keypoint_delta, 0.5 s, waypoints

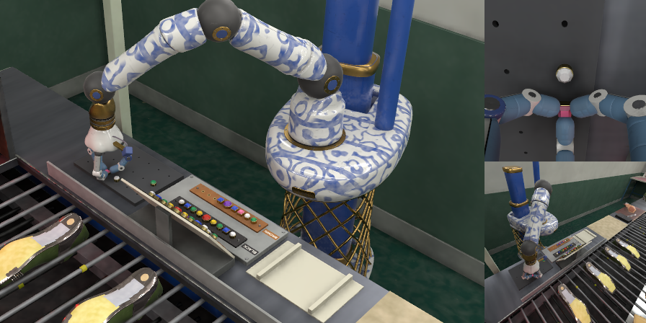R -321 1064 1458, -3 100 4, -96 -2 -29, 11, tips 0 -15 133, 12 7 133, -11 6 132. Base. Camera 1068, 1 57 82, 100 -2 0

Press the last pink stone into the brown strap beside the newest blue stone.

R524471491492500495514501502t500505497i492494495m505497495
